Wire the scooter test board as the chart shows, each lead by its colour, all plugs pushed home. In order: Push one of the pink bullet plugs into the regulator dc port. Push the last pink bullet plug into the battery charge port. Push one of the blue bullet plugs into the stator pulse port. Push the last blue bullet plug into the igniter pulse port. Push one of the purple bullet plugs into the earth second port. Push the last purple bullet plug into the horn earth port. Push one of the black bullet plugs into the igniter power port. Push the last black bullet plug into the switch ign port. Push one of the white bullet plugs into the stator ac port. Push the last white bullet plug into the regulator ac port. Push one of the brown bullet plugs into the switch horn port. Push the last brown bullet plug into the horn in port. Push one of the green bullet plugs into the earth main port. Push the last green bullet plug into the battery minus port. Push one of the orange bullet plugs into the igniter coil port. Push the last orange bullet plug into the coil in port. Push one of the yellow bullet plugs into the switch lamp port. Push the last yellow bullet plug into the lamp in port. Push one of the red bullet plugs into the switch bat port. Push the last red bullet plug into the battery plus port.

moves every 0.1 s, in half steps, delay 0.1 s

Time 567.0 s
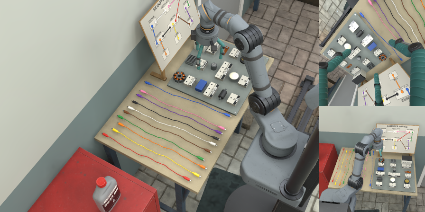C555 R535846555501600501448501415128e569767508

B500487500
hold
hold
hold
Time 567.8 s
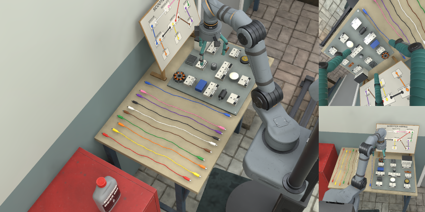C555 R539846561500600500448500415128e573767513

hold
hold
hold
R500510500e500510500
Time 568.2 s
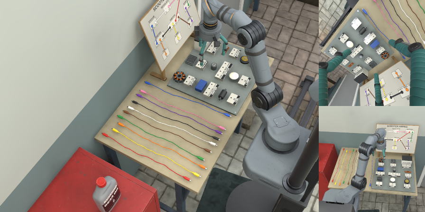C555 R539846561501600500448500415128e573767513

R500526500e500526500
R500542500e500538500
R500548500e500542500
R500544500e500542500
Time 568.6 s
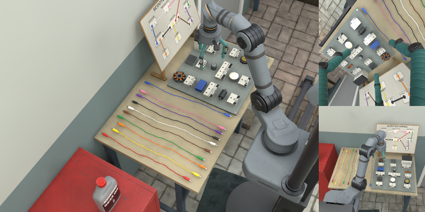C555 R539853561501600500448500415128e573772513

R500534500e500542500
R500520500e501528498
R500506500
hold
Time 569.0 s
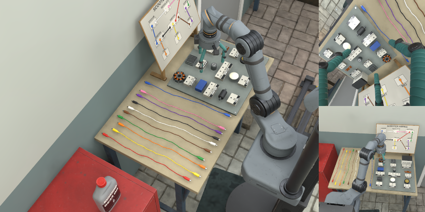C555 R539860561500600500448501415128e573780513

hold
hold
R486508499500500500460
R470514496500498500460
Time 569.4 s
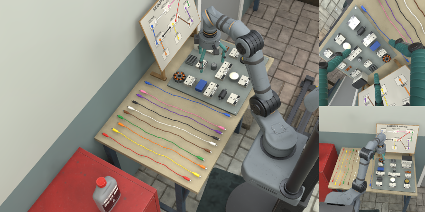C555 R539859561501600500448500415128e573780513

R445524495502488504460
R425534494507474508460
R424538493513454513460
R428534494517438517460
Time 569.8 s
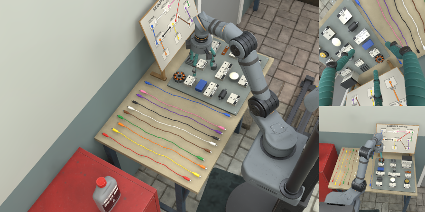C555 R528865560498600502457501410107e567782514

R438528497521432519460
R443526498523430519460
R444524496529430515460
R444524496531430512460
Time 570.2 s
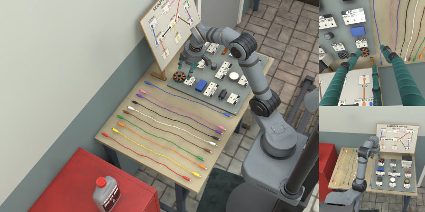C555 R512873559481597513510515402067e566782511

R443524495532430511462
R443524495535432510500
R444524496539434509500
R445524495542434505500
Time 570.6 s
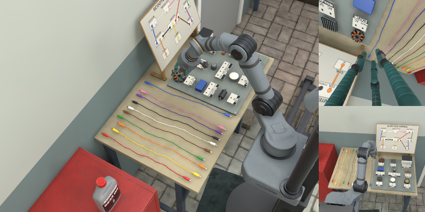C555 R500877558467592521550536422035e566782510

R444526493545436505500
R444528493546440504500
R447528493550442502500
R443530490552442499500
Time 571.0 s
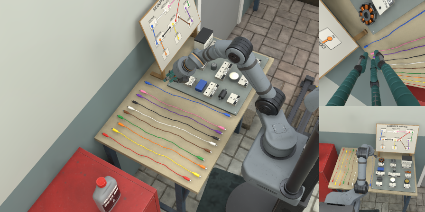C555 R488883557452582530576556468024e562786510

R443532488555444498500
R448536489557448497500
R449546493558452495500
R448558494556458494500
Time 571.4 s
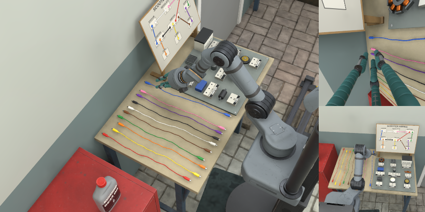C555 R476891554438569537578556526024e548790509

R450564498542472495500
R459560503522486498500
R476544504
R489526507503500500500
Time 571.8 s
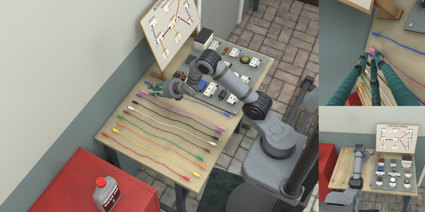C555 R464905554431560542570541558024e533804512

R496512505
hold
hold
hold
R487504507
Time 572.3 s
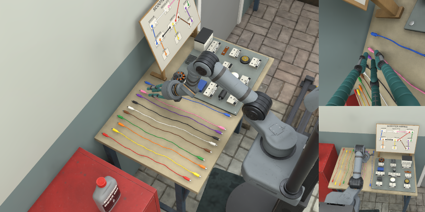C555 R464907555431559542571540558024e531808513

R473510514502500501500
R468516518
R468520518
R479518514
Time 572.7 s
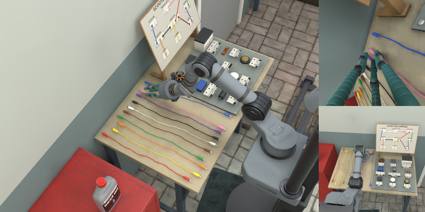C555 R459909557431559542570540559024e529811514

R489514507
R496510502
R500508500500500500496
R500506500
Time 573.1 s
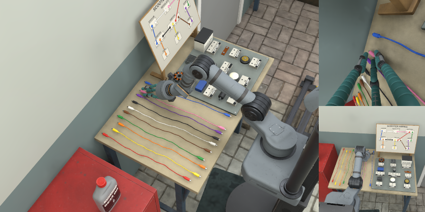C555 R456912559431559543570540558024e527816515

R502508501
hold
hold
R502508501498500499490
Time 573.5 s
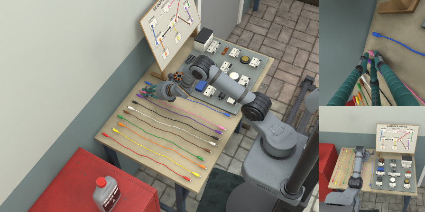C555 R456913559431558543570541559020e527816515

hold
R502506501501500498492
R498504499
R498504499498500499497
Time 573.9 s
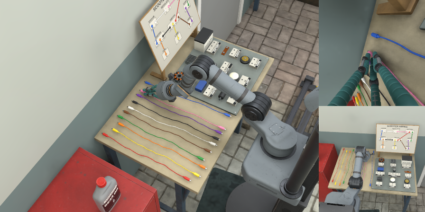C555 R456914559431558543570541559010e527816515

hold
hold
hold
R498488499
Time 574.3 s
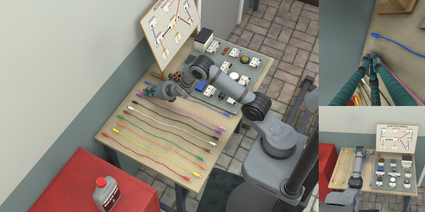C555 R456914559431559542570541558009e527816515

R501468498
R513436500491506498500
R530412501480516497500
R550410505464530494500
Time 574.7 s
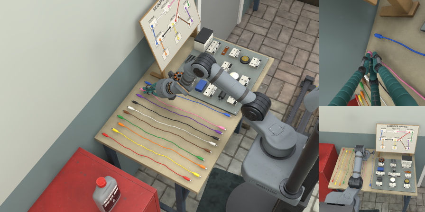C555 R457907559432560542572542556009e530809513

R565420506449544493500
R570440505444554499500
R574458503445558507500
R578476501447560514500
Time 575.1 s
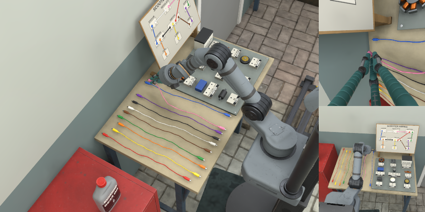C555 R470889560446575538584552516009e543791508

R583486505451560520500
R583494515452560521500
R581498527452560521500e570494528
R574500536454558522500
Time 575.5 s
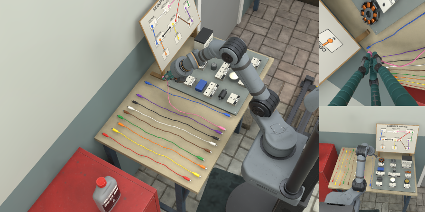C555 R487886561452581532570558459009e559786511

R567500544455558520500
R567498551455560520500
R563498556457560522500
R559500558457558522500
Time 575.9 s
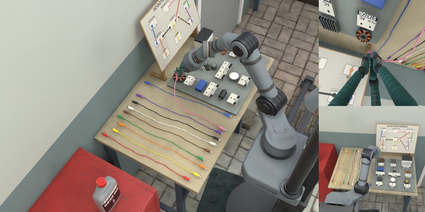C555 R503885571452583526533545417009e570786518

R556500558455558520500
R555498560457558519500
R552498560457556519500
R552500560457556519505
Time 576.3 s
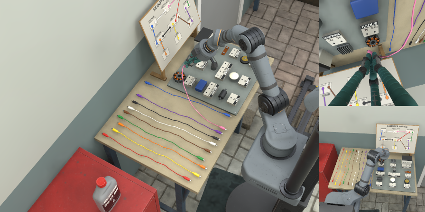C555 R516885583449583521486515402004e578789527

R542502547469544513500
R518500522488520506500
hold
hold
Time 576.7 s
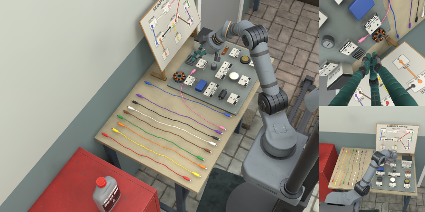C555 R524885593446583517456490411008e582792534

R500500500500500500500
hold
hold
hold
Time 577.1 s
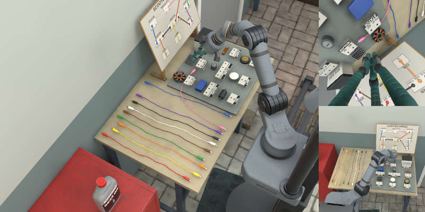C555 R524885593446583517456490411008e582792534

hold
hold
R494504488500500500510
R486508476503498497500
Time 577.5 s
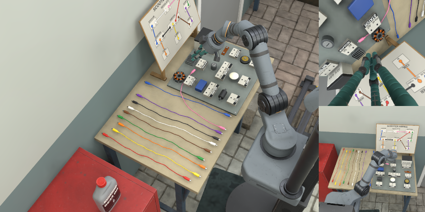C555 R524885593446583517456490411008e582792534

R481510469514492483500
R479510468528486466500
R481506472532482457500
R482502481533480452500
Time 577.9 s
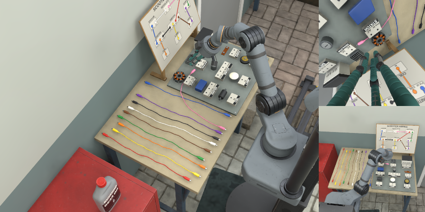C555 R521887587456587523461505408018e576789527

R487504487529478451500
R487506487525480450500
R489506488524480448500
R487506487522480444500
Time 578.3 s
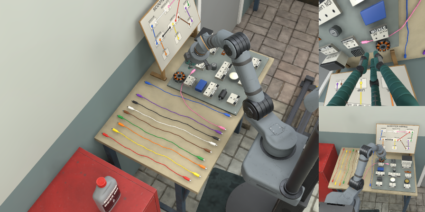C555 R517888583481591537484534407018e558786516

R488508490521480442500
R489508494519480441500
R491512495515482440500
R491516495510482439500
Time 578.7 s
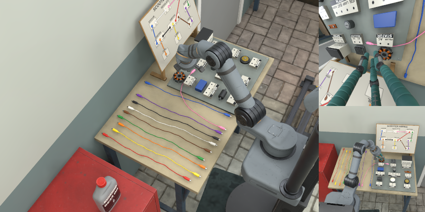C555 R515890581507588547512546412018e540792509

R494522501506484441500
R498528506504488447500
R504532508504492467500
R505528509
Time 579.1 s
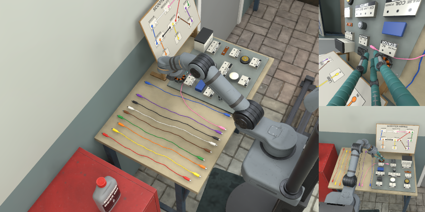C555 R513893580536576555542539418018e524809509

R507516508501500498500
hold
R500502500
hold
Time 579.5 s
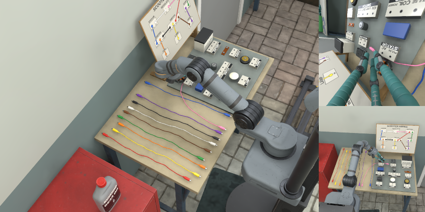C555 R514898582542571556548535419018e522814510

hold
R503506505501500498500
R508514512503502497500
R514526521505504497500
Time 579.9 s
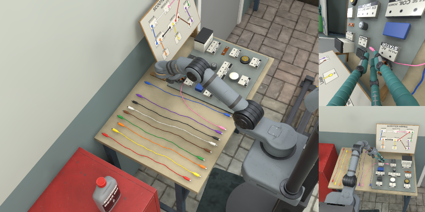C555 R514899582542571556548535420018e521814510

R517534527505506497500
R514530524505504497500
R510520516504502498500
R507512508
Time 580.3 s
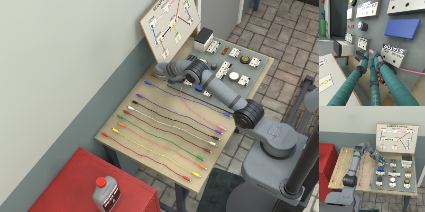C555 R518905587547568557546537419018e521822514

R503506505500500500500
R502506504
R503508503
R503508503
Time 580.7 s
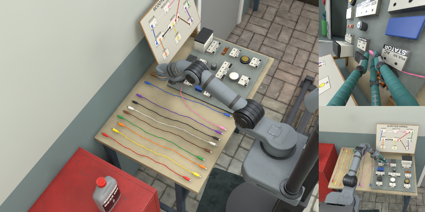C555 R519907589547567557546537419018e521824515

R505508504
R502506504
R500506503500500500497
R500506500
